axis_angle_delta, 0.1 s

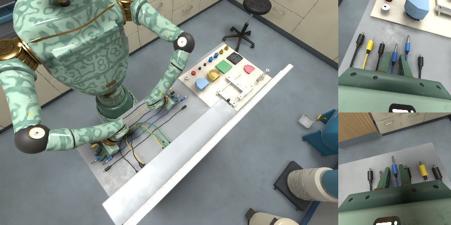R 409 -267 16, 0 -72 -69, -100 0 0, 25. L 406 238 16, 0 72 -70, 100 1 0, 25. Base. Camera 719 -128 855, -29 31 -91, 67 75 4

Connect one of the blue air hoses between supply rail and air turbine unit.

right position: 0.0 0.0 0.1; gripper: 0.0
left position: 0.0 0.0 0.0; rotation: -0.97 -0.23 -0.12 0.1; gripper: 0.0
base: 0.0 0.0 0.0
